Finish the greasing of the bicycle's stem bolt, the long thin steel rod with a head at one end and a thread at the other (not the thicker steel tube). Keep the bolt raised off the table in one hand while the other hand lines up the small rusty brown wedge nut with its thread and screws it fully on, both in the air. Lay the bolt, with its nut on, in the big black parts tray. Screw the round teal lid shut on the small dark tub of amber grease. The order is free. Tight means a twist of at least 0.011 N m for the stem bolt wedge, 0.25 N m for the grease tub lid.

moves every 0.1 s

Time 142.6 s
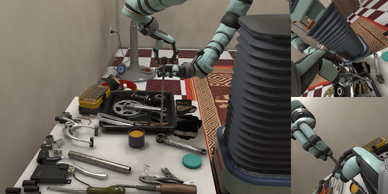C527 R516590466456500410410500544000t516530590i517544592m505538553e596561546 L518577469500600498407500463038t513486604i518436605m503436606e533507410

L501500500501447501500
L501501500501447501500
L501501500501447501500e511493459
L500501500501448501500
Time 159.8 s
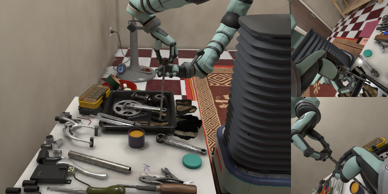C527 R516590466456500410410500544000t516529590i516544591m505538553e596560546 L518577468500600501410500544013t512476604i518450606m504451605e534512421

Rt500509496 L500500500499553500500
L500499500499554500500
L500500500499554500500
L500500501500553500500e499499499
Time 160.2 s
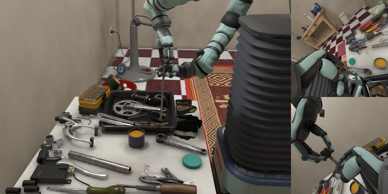C527 R516590466456500410410500544000t515529590i516544591m505538553e596560546 L518577468500600500469500595013t512476604i518450606m504451606e534511427

L500500501500548500500e498497495
L500500500499540500500
L501500500499524500500
L501500500
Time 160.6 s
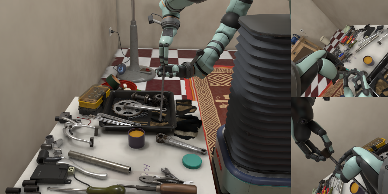C527 R516590466456500410410500544000t515529590i516544591m505538553e596560546 L517577468500600499518500598013t512476604i518450606m504451606e534511424

hold
hold
Lt502486496i500510496m500505498
Lt501495499i500504499m500502499
Lt500501500i500499500m500499500
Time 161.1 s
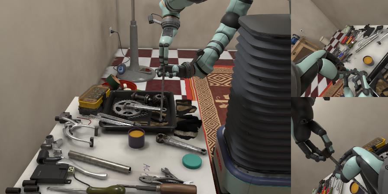C527 R516590466456500410410500544000t515530590i516544591m505538553e596560546 L517577468500600499518501598014t513476605i518449606m504450606e534511424

Li499499500
Lt500501500i499498500m500498500
Lt500502500i500498500m500498500
Lt500505500i500494500m500494500
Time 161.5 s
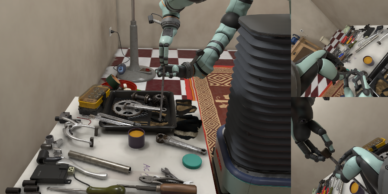C527 R516590467456500410410500544000t515530590i516544591m505538553e596560546 L517577468500600499518501598018t512478605i517447606m504448606e534511424

Lt500510499i500489499m500488499
Li500489499m500488499
Lt500504500
Li500497500m500497500
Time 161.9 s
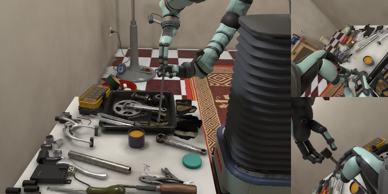C527 R516590467456500410410500544000t515530590i516544591m505538553e596560546 L517577468500600499518501598039t512487604i518436605m504436605e534511424

hold
hold
hold
L501500500500499500500
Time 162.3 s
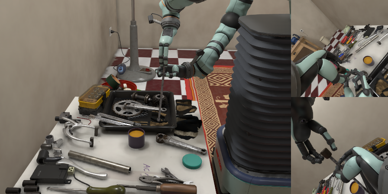C527 R516590466456500410410500544000t515530590i516544591m505538553e596560546 L517577468500600499518501598039t512486605i518435605m504435605e534511424

L501500500500486500500
L501501499500470501500
L502500499500458501500
L502500499500451500500
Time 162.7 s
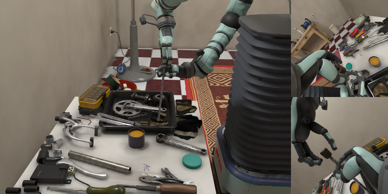C527 R516590467456500410410500544000t515530590i516544591m505538553e596560546 L518577468500600499477501597039t512486605i518435605m504435605e533508427

L501500500500448500500
L501500500500447500500
L502500500501447500500
L502500500501447500500
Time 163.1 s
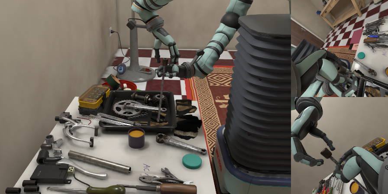C527 R516590467456500410410500544000t515530590i516544591m505538553e596560546 L518577468500600499414500551039t512486605i518435605m504435605e532506425

L502500500500447500500
L501501500500447500500
L501501500501447500500
L501500500501447501500
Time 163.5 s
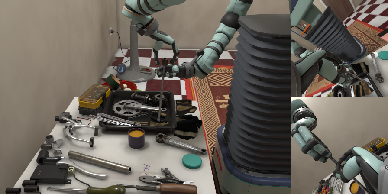C527 R516590467456500410410500544000t515530590i516544591m505538553e596560546 L518577468500600499404500472039t512486605i518435605m504435605e533508410

L501500500501447501500e508498455
L501501500501448500500
L501501500501448500500
L501501500500448501500
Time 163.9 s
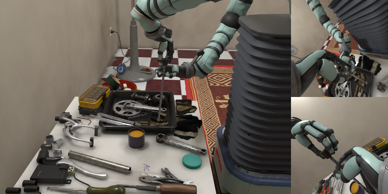C527 R516590466456500410410500544000t515530590i516544591m505538553e596560546 L518577469501600498454499411039t512486605i518435605m504435605e538506392

L501500500500453502500e504479477
L501500501501459502500
L503500501502462500500e505496488
L504500502502461500500e518528482
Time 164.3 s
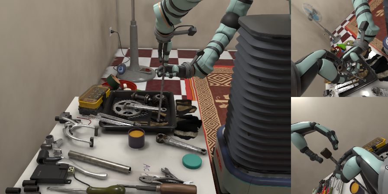C527 R516590467456500410410500544000t515530590i516544591m505538553e596561546 L518577469501600499519498402039t512486605i518435605m504435605e540500385

L502500501500457501500e523544485
L499500500499452502500
L498500500500449502500
L498500500500447503500
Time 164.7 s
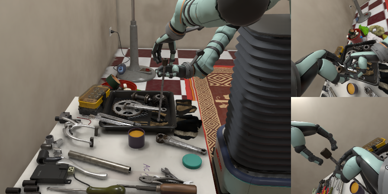C527 R516590466456500410410500544000t515530590i516544591m505538553e596560546 L518577469502600500578498438039t512486605i518435605m504435605e548518383

L499500499499446503500
L500499499499446502500e510540538
L501500500499446501500
L501500500498447502500
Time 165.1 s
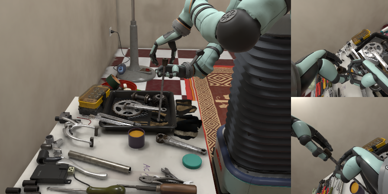C527 R516590466456500410410500544000t515530590i516544591m505538553e596560546 L517577469502600502599498515039t512486605i518435605m504435605e553536398

L500498501498447502500e548556570
L500499501498452502500e566553583
L502502498498459501500e561531581
L504503497497473500500
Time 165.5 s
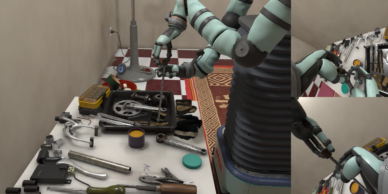C527 R516590467456500410410500544000t515530590i516544591m505538553e596560546 L517577469500600502564498577038t512486605i518435605m504436605e576556430

L503502498497489500500
Rt503509496
hold
Lt500498500i500501500m500501500
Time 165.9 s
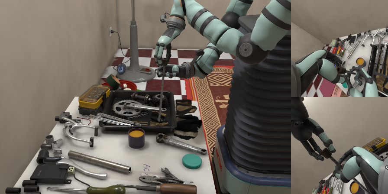C527 R516590466456500410410500544000t515529590i516544591m505538553e596560546 L517577468501600500556500583038t512486605i518435605m504436605e579556436

L502501500t500494500i500505500m500505500
hold
Lt500495500i500505500m500505500
L501501500t500495500i500505500m500505500
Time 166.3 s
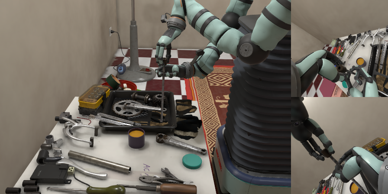C527 R516590467456500410410500544000t516529590i516544591m505538553e596560546 L517577468501600499557500582028t513481605i518440605m504440605e579556436

L502501500t500495500i500505500m500505500
Lt500495500i500505500m500505500
Lt500495500i500505500m500505500
Lt500495500i500505500m500505500
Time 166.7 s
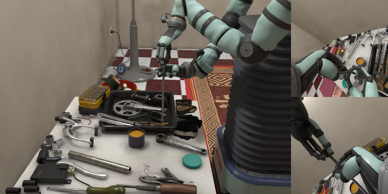C527 R516590467456500410410500544000t516529590i516544591m505538553e596560546 L518577468501600499557500582018t513476605i518445606m504446605e580556436

Lt500500499i500501500m500505500
Lt500500499m500505500
L500501499m500505500
L499501499t501494499i500505499m500500499
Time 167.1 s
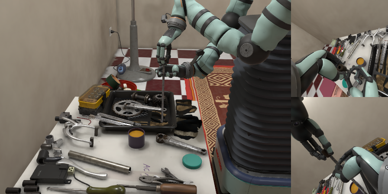C527 R516590467456500410410500544000t516529590i516544591m505538553e596560546 L518577468501600499557500582016t512477604i518446606m504451606e579556435

L499500500500511500500t501488498i500508498m500501499e494501485
L500500500500527500500t501488497e488501464
L500500500501540501500t501488497i499508498m500503499
L500500501501548500500t501487496i499510497m500503498
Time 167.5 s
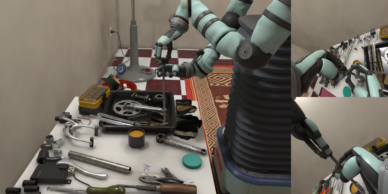C527 R516590467456500410410500544000t516530590i516544591m505538553e596560546 L517577469499600500582501557013t512474604i518447606m504451605e573555420

L501501500500553499500t502486496i499512496m500504498
L502501499500554499500t502484495
Rt500509496 L502501499501554498500i499512496
L502500500501554498500e477452453
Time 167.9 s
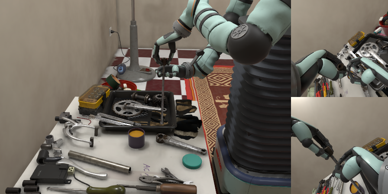C527 R516590466456500410410500544000t516530590i516544592m505538553e596560546 L517578469500600499598500481012t512474604i518447606m503452605e558538392

L502500500501554499500
L502500500501554499500
L502500499501553499500
L501500499501552499500
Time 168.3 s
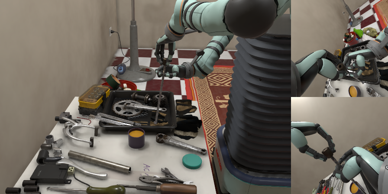C527 R516590466456500410410500544000t515530590i516544591m505538553e596560546 L518578469500600498553499415012t512474604i517447606m503452605e551520380

L500500499501551499500
L499499499501550499500
L500499500501551499500
L501499500501552498500
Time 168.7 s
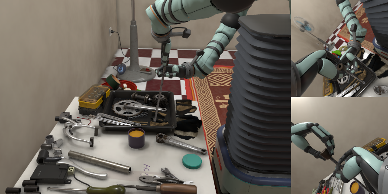C527 R516590466456500410410500544000t514530590i516544591m505538553e596560546 L518578468499600499479499402012t512474604i517447606m503452605e543511386

L501499500500554499500
L502500501500554499500
L502500501500554499500
L501499500500554500500
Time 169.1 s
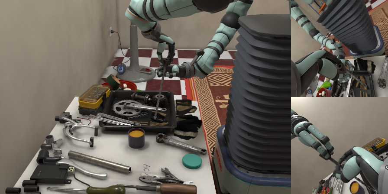C527 R516590466456500410410500544000t515530590i516544591m505538553e596560546 L518578468500600500415500448012t512474604i517447606m503452605e537513402

L501499499500554500500
L501500500499554500500
L501500500499554500500
L501500500499554500500t503484495i500513496e498492533
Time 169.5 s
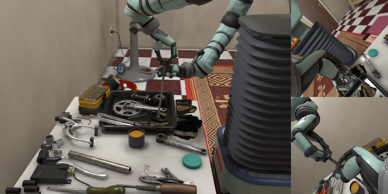C527 R516590466456500410410500544000t515529590i516544591m505538553e596560546 L518578468500600501404500527012t512474604i517447606m503452605e534512420

L500500500499554500500
L500499500499554500500
L500500500499554500500
L500500500499554500500e500500501
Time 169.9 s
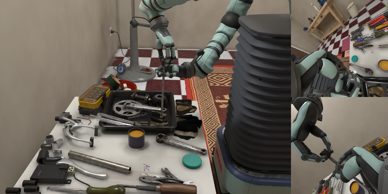C527 R516590466456500410410500544000t515529590i516544591m505538553e596560546 L518577468500600500453500588012t512474604i518447606m503452605e534511427

L500500500500550500500e499498496
L500500500500543500500
L500500500499530501500e500502492
L501500500499513501500
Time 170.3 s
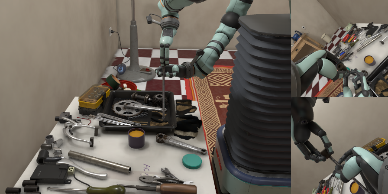C527 R516590466456500410410500544000t516529590i516544591m505538553e596560546 L518577468500600500515500599012t512474604i518447606m503452605e534511424

L500500500500503500500
L500500500
hold
Lt501492498i499507498m500501500
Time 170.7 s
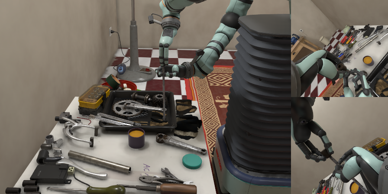C527 R516590466456500410410500544000t516529590i516544591m505538553e596560546 L517577468500600500518500598012t512474604i518447606m503452605e534511424

Lt501500500i500501500m500501500
Lt500501500i500499500m500499500
Lt500501500i500498500m500498500
Lt500501500i500498500m500497500
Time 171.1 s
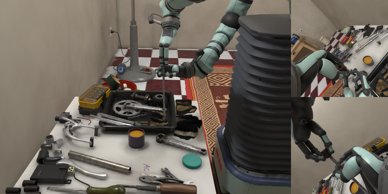C527 R516590466456500410410500544000t516529590i516544591m505538553e596560546 L517577468500600500518500598016t512476605i518445606m503451605e534511424

Lt500502500i500497500m500497500
Lt500508499i500493499m500490500
Lt500511500i500491499m500487500
hold
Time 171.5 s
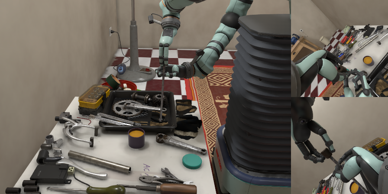C527 R516590466456500410410500544000t515529590i516544591m505538553e596560546 L517577468500600500518500598029t512482604i518439606m503442605e534511424

Lt501504500
Li500499500
hold
hold
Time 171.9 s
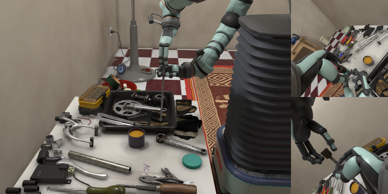C527 R516590466456500410410500544000t515529590i516544591m505538553e596560546 L517577468500600500518500598038t513486604i518435605m503436605e534511424

hold
L501500500500492500500
L501500500500477500500
L501501499500463500500
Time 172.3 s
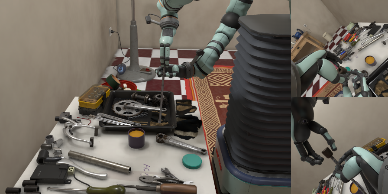C527 R516590466456500410410500544000t515529590i516544591m505538553e596560546 L518577468500600500501500600038t513486604i518435605m503436605e533509426

L502500499500453500500
L502500500500448500500
L502500500500447500500
L501500500500447501500
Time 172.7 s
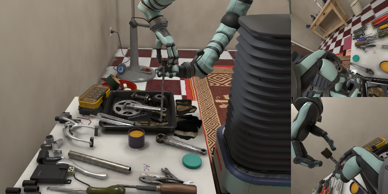C527 R516590467456500410410500544000t515529590i516544591m505538553e596560546 L518577468500600500432501573038t513486604i518435605m503436605e532506428

L501500500500447500500
L501500500500447500500
L502501500500447500500
L501501500501447500500
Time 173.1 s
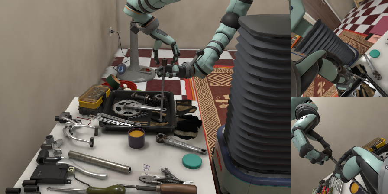C527 R516590467456500410410500544000t515529590i516544591m505538553e596560546 L518577468500600499400500500038t513486604i518435605m503436605e532507417

L501501500501447501500
L501500500501447501500e508499454
L501500500501447500500
L501501500501447500500
